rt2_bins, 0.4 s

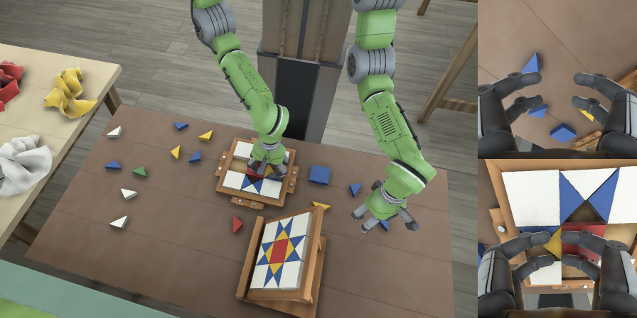R 257 -15 23, 0 0 -100, 0 -100 0, 12, tips 18 -16 131, 18 12 131, -18 12 131, -18 -13 131. L 352 301 63, 0 0 -100, 69 -72 0, 39, tips 18 28 131, 18 -28 131, -18 -28 130, -18 28 131. Base. Camera 776 88 914, -51 -19 -84, -29 96 -4

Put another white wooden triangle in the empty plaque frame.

0 134 123 136 128 128 124 177 128 118 128 128 139 127 128 139 127 128 117 127 128 128 128 128 128 128 175 128 128 128 128 128 128 128 128 128 128 128 128 128 128 128
